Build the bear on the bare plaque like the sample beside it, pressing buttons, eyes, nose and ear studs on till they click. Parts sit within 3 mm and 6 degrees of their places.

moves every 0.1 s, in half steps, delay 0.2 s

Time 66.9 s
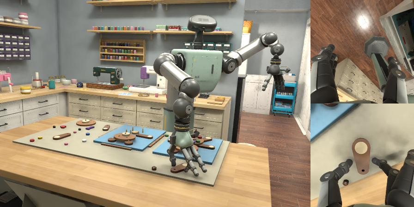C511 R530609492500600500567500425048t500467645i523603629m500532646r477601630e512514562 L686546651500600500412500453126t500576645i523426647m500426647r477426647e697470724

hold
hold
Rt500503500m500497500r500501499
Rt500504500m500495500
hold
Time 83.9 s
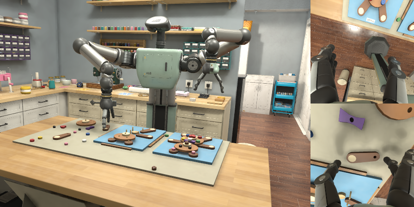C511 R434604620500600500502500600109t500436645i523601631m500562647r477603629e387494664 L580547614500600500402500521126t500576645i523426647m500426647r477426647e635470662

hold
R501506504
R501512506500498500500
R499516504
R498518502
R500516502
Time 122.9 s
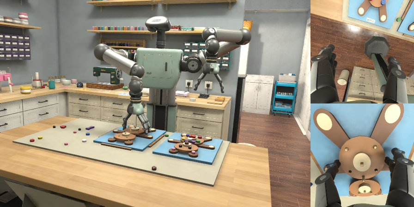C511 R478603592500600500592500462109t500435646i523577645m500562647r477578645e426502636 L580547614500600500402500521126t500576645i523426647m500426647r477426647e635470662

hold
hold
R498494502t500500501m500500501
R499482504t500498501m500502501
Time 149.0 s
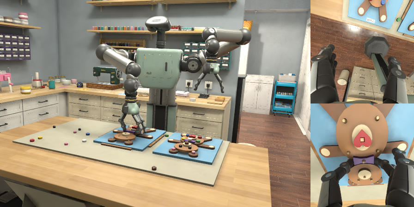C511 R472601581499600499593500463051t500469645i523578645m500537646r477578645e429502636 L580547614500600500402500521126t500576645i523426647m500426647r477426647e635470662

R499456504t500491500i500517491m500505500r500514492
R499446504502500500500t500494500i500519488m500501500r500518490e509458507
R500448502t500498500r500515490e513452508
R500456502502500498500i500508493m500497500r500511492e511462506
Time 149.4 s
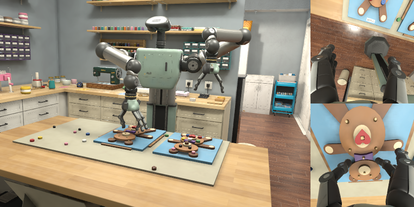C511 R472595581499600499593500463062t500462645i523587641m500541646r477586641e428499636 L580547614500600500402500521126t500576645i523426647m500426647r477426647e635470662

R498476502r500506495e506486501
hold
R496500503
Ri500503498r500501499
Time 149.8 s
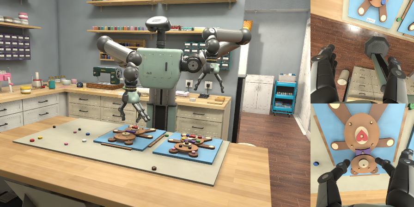C511 R472586581500600500593500463062t500460645i523597634m500540646r477601631e429491638 L580546614499600500402500521126t500576645i523426647m500426647r477426647e635470662

Ri500504497
Rt500495502m500505502
Rt500483503m500516503
Rt500472502i500502498m500527502
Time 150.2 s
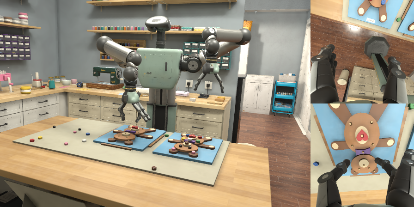C511 R472586581500600500593500463062t500460645i523600631m500539646r477602629e429491638 L580547614500600500402500521126t500576645i523426647m500426647r477426647e635470662

Rt500473500m500529499
Rt500478497
Rt500487497i500503497m500510497
hold
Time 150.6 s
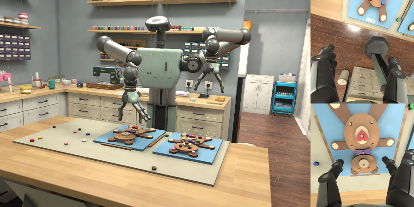C511 R472586580500600500593500463109t500437648i523600631m500564649r477602629e429491638 L580547614500600500402500521126t500576645i523426647m500426647r477426647e635470662

hold
R485498504500492500500t500500499i500502498m500499500
R469498507500482500500t500505500m500495500
R453498509500472500500t500508500m500492500
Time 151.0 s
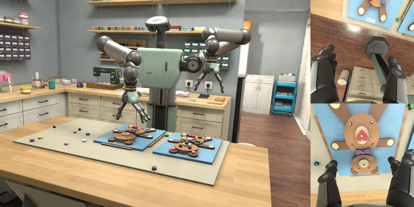C511 R472586581500600500593500463126t500425645i523600631m500573647r477602629e429491638 L580547614500600500402500521126t500576645i523426647m500426647r477426647e635470662

R445500511498462500500t500510500m500490500
R441498511498454500500t500510500m500490500
R437498512500450500500t500509500m500489500
R437498510500446500500t500507500m500489500
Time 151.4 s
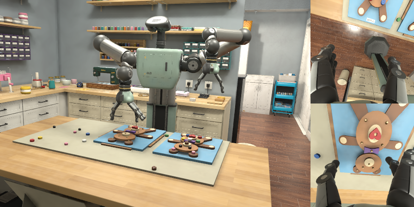C511 R463586582500600500598500483115t500433645i523600632m500565647r477602629e423490641 L580547614500600500402500521126t500576645i523426647m500426647r477426647e635470662

R437498510500444502500t500506500m500489500e477480520
R441498511500444502500t500506499m500489500e482480517
R443498511500446500500t500507499m500488495e474494516
R441498511500444500500t500507499m500488491e468504517
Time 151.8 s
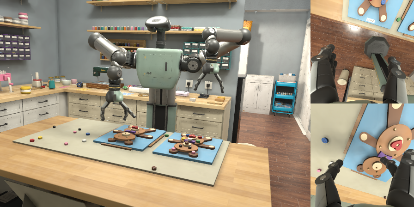C511 R448586584500600500596500528091t500442646i523600632m500551647r477602629e414485646 L580547614500600500402500521126t500576645i523426647m500426647r477426647e635470662

R439500510500442500500t500508500m500489488e468510515
R439500510498444500500t500509498m500490488e468510515
R439500510498444500500t500509495m500490492e466512517
R437500512500444502500t500510492m500490496e470512517
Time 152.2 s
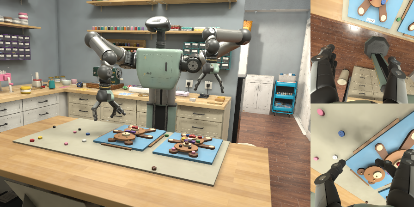C511 R437586585500600500579500561070t500449645i523600632m500537639r477602629e409485649 L580547614499600500402499521126t500576645i523426647m500426647r477426647e635470662

R435504512500444502500t500509489m500497499
R441526509500450500500t500510488m500497500e477522510
R451546508498460500500t500510491m500497500e474544504
R465556508500472500500t500508495e480552499
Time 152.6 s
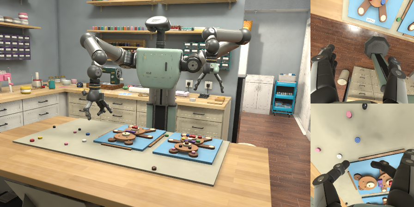C511 R423587587500600500547500588048t500461638i523600632m500526631r477602629e401487654 L580546614500600500402500521126t500576645i523426647m500426647r477426647e635470662

R478556503500482500500t500507498
R490554504t500495504m500498499
R498544502t500504501i500504496m500500499
R500536502498500500500t500503500
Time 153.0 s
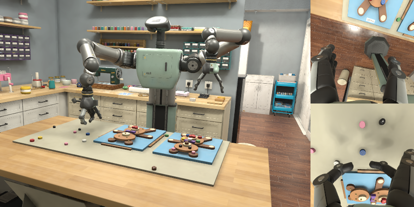C511 R415600588500600500525499597034t500472628i523600632m500523631r477602629e397498654 L579546614500600500402500521126t500576645i523426647m500426647r477426647e635470662

R500528502
R498514502i500503498
R498504502
Ri500503497
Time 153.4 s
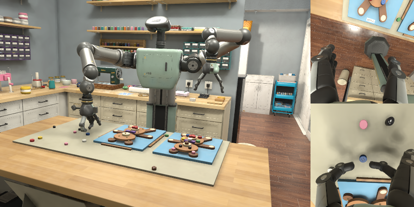C511 R415607588500600500524500597033t500473630i523600632m500523630r477602629e397501653 L580547614500600500402500521126t500576645i523426647m500426647r477426647e635470662

Ri500501499
hold
hold
R500498502
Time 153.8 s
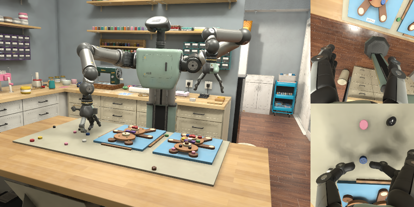C511 R415608588500600500524500597032t500474629i523602629m500524630r477602629e397501653 L580547614500600500402500521126t500576645i523426647m500426647r477426647e635470662

R502498502
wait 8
R499504506
R499512508500502500500
R499516506
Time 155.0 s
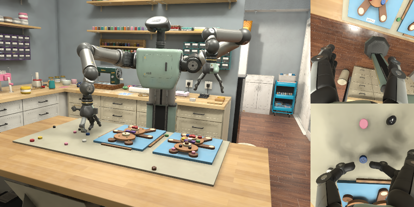C511 R415608588500600500524500597032t500474629i523602629m500524630r477602629e397501653 L580547614500600500402500521126t500576645i523426647m500426647r477426647e635470662

R501516504e503520493
R500516502e499526496
R498512502e501522496
R498508502
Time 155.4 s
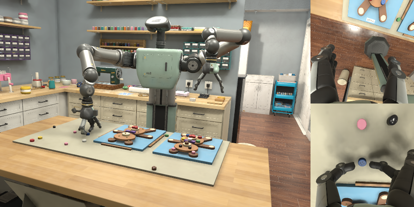C511 R415611589500600500525500597032t500474629i523602629m500524630r477602629e396504653 L580546614500600500402500521126t500576645i523426647m500426647r477426647e635470662

R500502502
R500502502
hold
Rm500500501
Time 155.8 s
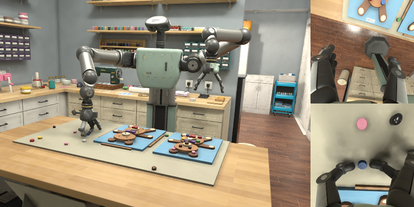C511 R415613589500600500525500597032t500474629i523602629m500523630r477602629e396507653 L580547614500600500402500521126t500576645i523426647m500426647r477426647e635470662

hold
Rt500502500m500499501
Rt500505500m500495500
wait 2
Rt500503500m500496500
Rm500496501
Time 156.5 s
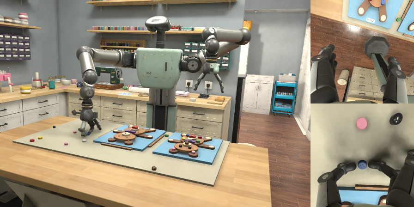C511 R415613588500600500525500597025t500478629i523602629m500520630r477602629e396507652 L580547614500600500402500521126t500576645i523426647m500426647r477426647e635470662

Rt500503500m500496501
Rt500504500m500495500
Rt500504500m500495500
Rt500501499m500497499
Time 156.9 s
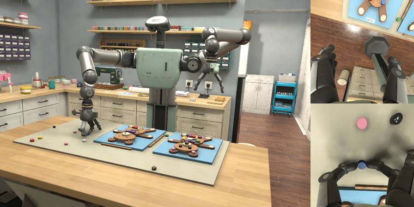C511 R415613588500600500525500597020t500480629i523602629m500517631r477602629e396507652 L580547614500600500402500521126t500576645i523426647m500426647r477426647e635470662

Rt500504497i500496504m500491495r500495504
Rt500507495i500494505m500486492r500494505
R500498502t500508495i500494505m500486492r500494505
R501484504t500509496i500494505m500486493r500494505
R503466504t500509496i500494505r500494505
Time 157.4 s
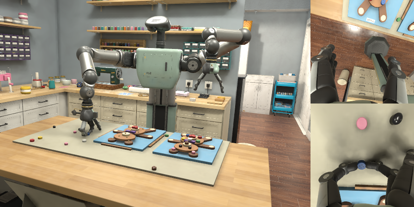C511 R415613589500600500525500597016t500481628i523601631m500514630r477600631e396507652 L580547614500600500402500521126t500576645i523426647m500426647r477426647e635470662

R515446506498502500500i500494505r500494505
R536436511500506500500i500493505r500493505
R568448520500514500500
R593468528500524500500
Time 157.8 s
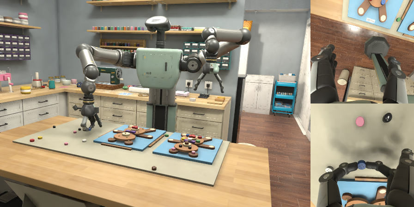C511 R417605589500600500526500596015t500481628i523594637m500514630r477594637e395503654 L580546614500600500402500521126t500576645i523426647m500426647r477426647e635470662

R606484530500530500500i500496502r500496502
R608496530502534500500i500496502r500496502e532504473
R610500529502536500500i500496502r500496503e545492467
R608500530502536500500i500495503r500495503e551488466
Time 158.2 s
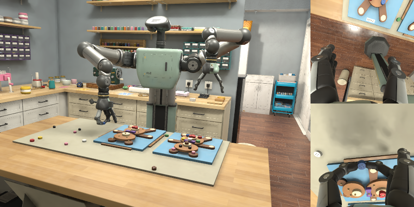C511 R438599595500600499544501590015t500481628i523587641m500514630r477587641e397500652 L580546614500600500402500521126t500576645i523426647m500426647r477426647e635470662

R602500529500534500500i500495503r500497502e550496468
R595500526500530498500r500501499e546506471
R579502524500524498500i500498501r500501499
R564506520502518498500e541504477
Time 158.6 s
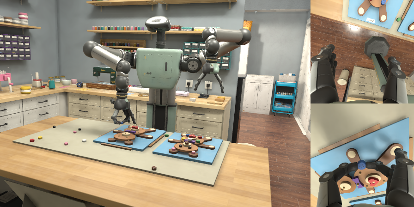C511 R464599601499600500568501574015t500481628i523582644m500514630r477583644e410499644 L580547614500600500402500521126t500576645i523426647m500426647r477426647e635470662

R541514514502512500500r500498501e536500482
R524516508500508500500e526498488
R509512505e513500494
hold
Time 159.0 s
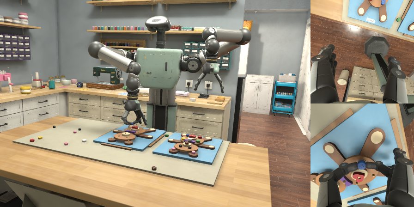C511 R474601604499600500574500567015t500481628i523581644m500514630r477583643e417499641 L580547614500600500402500521126t500576645i523426647m500426647r477426647e635470662

hold
hold
hold
hold
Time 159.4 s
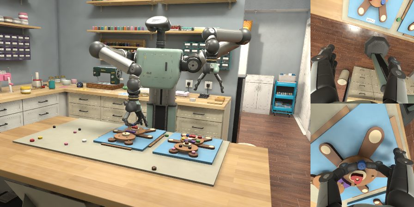C511 R474603604500600500575500566015t500481628i523581644m500514630r477582644e418499640 L580547614500600500402500521126t500576645i523426647m500426647r477426647e635470662

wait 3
R499498504
hold
hold
R500500502500502500500
R500504502
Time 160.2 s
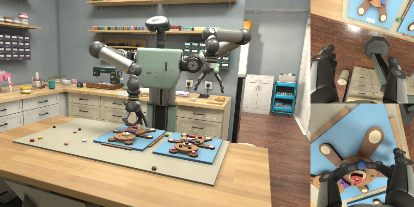C511 R474602604500600500575500566015t500481628i523581644m500514630r477582644e418499640 L580547614500600500402500521126t500576645i523426647m500426647r477426647e635470662

hold
R498504502
R498504502
R498506502
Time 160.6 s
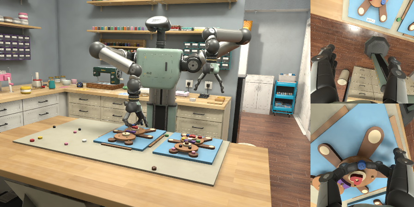C511 R475603604500600500576500566015t500481628i523581644m500514630r477582644e418500640 L580547614500600500402500521126t500576645i523426647m500426647r477426647e635470662

R498506502
hold
hold
hold
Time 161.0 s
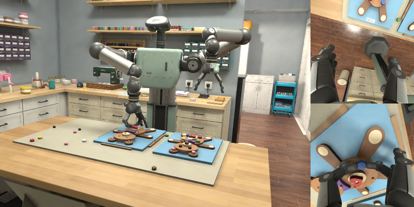C511 R475605604500600500576500566015t500481628i523581644m500514630r477582644e418501640 L580547614500600500402500521126t500576645i523426647m500426647r477426647e635470662

Rt500505498m500492496r500499500
Rt500501500m500499500r500499500
Rt500499500m500501500r500501500
R498500502r500501500
Rt500499499m500500499
Rt500499500
Rt500495500m500504500
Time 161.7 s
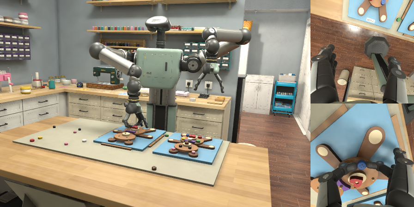C511 R474605604500600500576500566019t500480628i523581644m500516630r477582644e418501639 L580547614500600500402500521126t500576645i523426647m500426647r477426647e635470662

Rt500494500i500511494m500507500r500510494
Ri500513492r500514490
Rt500499500i500512492m500503500r500514490
Rr500512491
Ri500512490r500508493
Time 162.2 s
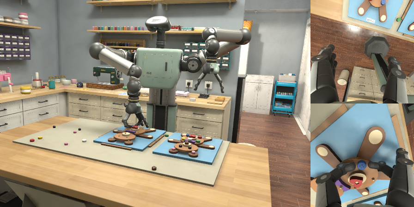C511 R474605604500600500576500566029t500475628i523589640m500521630r477589640e418501639 L580547614500600500402500521126t500576645i523426647m500426647r477426647e635470662

Rt500501501r500505496
R498496502r500502498
R496492501i500506495r500504497
R496486501i500503498
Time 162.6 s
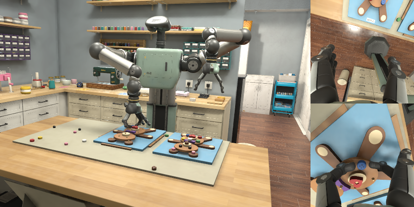C511 R474605604500600500576500566029t500476629i523598634m500522630r477600632e418501640 L580547614500600500402500521126t500576645i523426647m500426647r477426647e635470662

R498482502i500504496r500502498
R500480502i500502498
R500484502
R498492502
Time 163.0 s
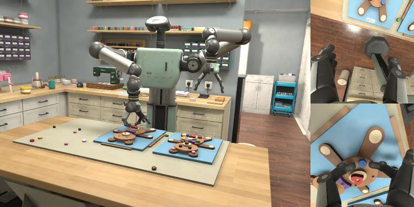C511 R474603604500600500576500566029t500476629i523601631m500522630r477603629e418499640 L580547614500600500402500521126t500576645i523426647m500426647r477426647e635470662

hold
R498498502
hold
Rt500503500m500497501
Rt500505500m500496501
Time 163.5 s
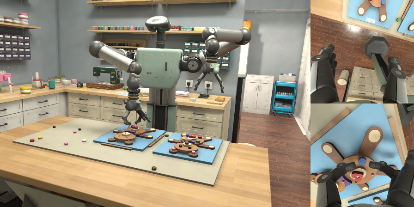C511 R474601604500600500576500566029t500476629i523603629m500522630r477602629e418498640 L580547614500600500402500521126t500576645i523426647m500426647r477426647e635470662

Rm500495500
Rt500504500m500495500
Rt500503500m500495500
R498500502t500503500m500495500
Rt500503500m500495500
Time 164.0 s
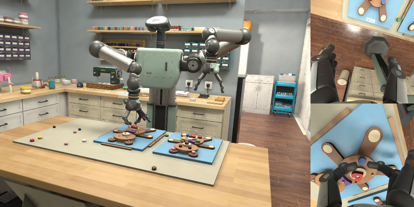C511 R474601604500600500576500566020t500480629i523603629m500518631r477602629e418498640 L580547614500600500402500521126t500576645i523426647m500426647r477426647e635470662

R498502502t500504500m500495500
Rt500504500m500495500
R500504502t500504500m500495500
R500510502t500504499m500495500
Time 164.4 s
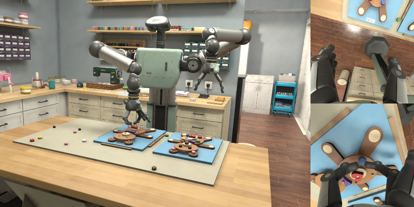C511 R474601604500600500576500566011t500483630i523603629m500512631r477602629e418499640 L580547614500600500402500521126t500576645i523426647m500426647r477426647e635470662

R499520504t500505499m500495500
R499524504
R497530505500502500500t500503501
R497532505
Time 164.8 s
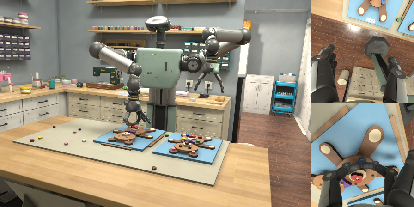C511 R475603604500600500576500565000t500489628i523603629m500504629r477602629e418500640 L580546614500600500402500521126t500576645i523426647m500426647r477426647e635470662

Rt500502502
R497524505
R497510505
R497502505
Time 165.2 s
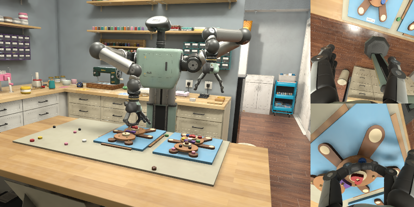C511 R475603604500600499576501565000t500490626i523603629m500504627r477602629e418501640 L580546614499600500402500521126t500576645i523426647m500426647r477426647e635470662

R497502505t500502502
Rt500503502
Rt500500501m500498499
Rt500503498i500495504m500492496r500495504
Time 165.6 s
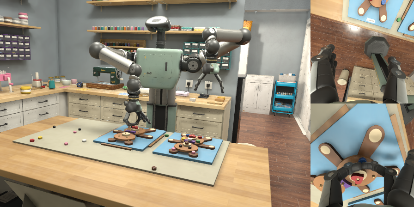C511 R474603603500600500576500565000t500491628i523603629m500505629r477602629e418500640 L580547613500600500402500521126t500576645i523426647m500426647r477426647e635470662

R493500505m500493496
R481488507500498500500t500497500i500498502m500501499r500498502
R457480509t500490501i500502498m500512501r500502498
R427482509500498498500t500487502i500504497m500516501r500504497e446480533
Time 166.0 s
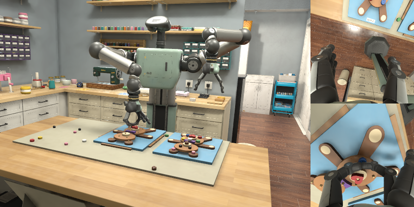C511 R474603604500600500576500565000t500492628i523599632m500504629r477599632e418500640 L580547614500600500402500521126t500576645i523426647m500426647r477426647e635470662

R403490513500496498500t500489501
R387496514500494500500t500493500
R379500515500492500500
R375498514500492500500
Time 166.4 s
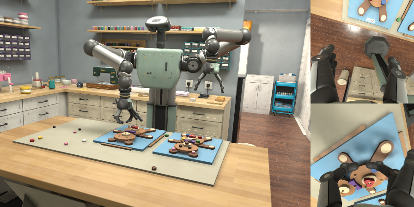C511 R457600606500600500574500567021t500480629i523603629m500519630r477603629e402497650 L580546614500600500402500521126t500576645i523426647m500426647r477426647e635470662

R375498515500492502500e439496560
R377498515500492502500e446496559
R377500513500492500500e452498558
R377500513498494500500
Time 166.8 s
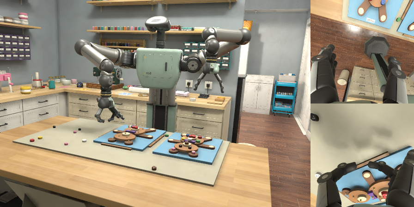C511 R433600608500600500570500571025t500478629i523603629m500521631r477603629e390496660 L580546614500600500402500521126t500576645i523426647m500426647r477426647e635470662

R377498513498492500500
R377498513500492502500
R377500513500492502500
R377500515500494502500e477522534
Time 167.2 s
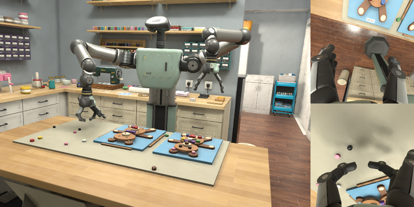C511 R406600610501600500566500575025t500478629i523603629m500521631r477603629e380497674 L580546614500600500402500521126t500576645i523426647m500426647r477426647e635470662

R381502515500494502500e484518525
R385504514498494500500
R398508510498496500500e492520511
R419520511500496502500e497526496
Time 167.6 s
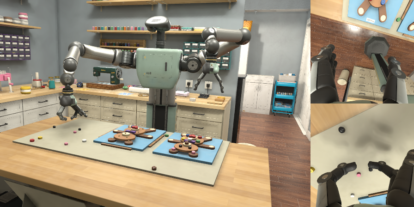C511 R379600613501600500562499578025t500478629i523603629m500521631r477603629e375500682 L579546614500600500402500521126t500576645i523426647m500426647r477426647e635470662

R445532509
R474534502
R494526501
R502512502
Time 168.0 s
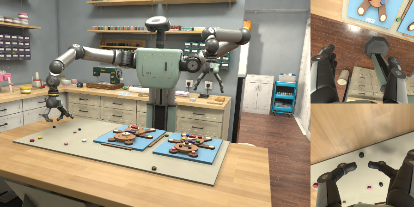C511 R360605615501600500560499580025t500478629i523603629m500521631r477603629e374504682 L579546614500600500402500521126t500576645i523426647m500426647r477426647e635470662

hold
hold
hold
R500498502
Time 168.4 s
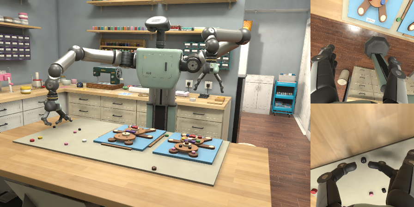C511 R359608615500600500560500580025t500478629i523603629m500521631r477603629e374506682 L579546614500600500402500521126t500576645i523426647m500426647r477426647e635470662

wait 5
R505504505
R505512507
R505514505
R502514502
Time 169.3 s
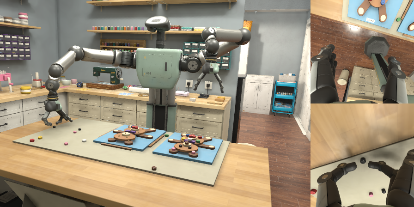C511 R360609616500600500560500580025t500478629i523603629m500521631r477603629e374506682 L579546614500600500402500521126t500576645i523426647m500426647r477426647e635470662

R502510502
R502508502
R500506502
R500504502
